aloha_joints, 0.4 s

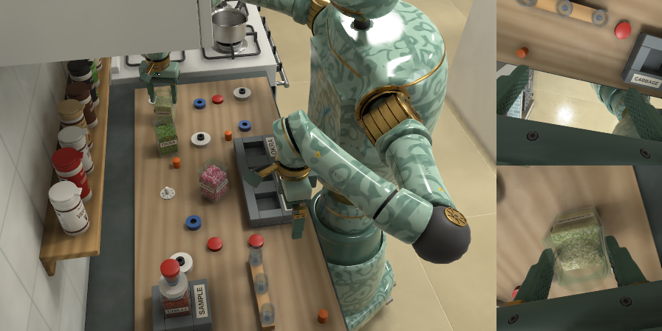R joints 102 42 -107 84 -112 92 -62, 542 -270 98, 0 0 -100, 96 -26 0, 57. L joints 144 84 -117 136 153 -126 98, 300 342 241, -1 0 -100, 0 -100 0, 110. Torso joints 351. Base. Camera 499 969 1037, -12 -69 -71, -98 18 0
[2.519, 1.461, -2.043, 2.375, 2.675, -2.201, 1.702, 1.00, 1.774, 0.742, -1.861, 1.471, -1.956, 1.610, -1.075, 0.52, 0.351, 0.000, 0.000, 0.000]

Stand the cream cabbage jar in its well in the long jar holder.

[2.525, 1.511, -2.041, 2.357, 2.694, -2.265, 1.689, 1.00, 1.811, 0.744, -1.861, 1.481, -1.950, 1.646, -1.087, 0.37, 0.351, 0.000, 0.000, 0.000]
